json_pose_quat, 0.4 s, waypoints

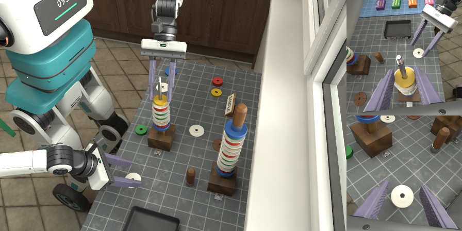R 456 -227 48, 42 49 -77, 76 -64 0, 68. L 472 -43 230, 19 -62 -76, -96 -29 0, 42. Base. Camera 763 -587 870, -27 59 -76, 91 42 0
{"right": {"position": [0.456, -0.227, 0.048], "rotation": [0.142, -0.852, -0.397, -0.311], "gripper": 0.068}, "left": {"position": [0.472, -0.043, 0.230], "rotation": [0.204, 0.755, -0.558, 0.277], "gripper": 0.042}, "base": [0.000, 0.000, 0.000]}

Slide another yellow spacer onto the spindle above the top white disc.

{"left": {"position": [0.472, -0.043, 0.229], "gripper": 0.063}}
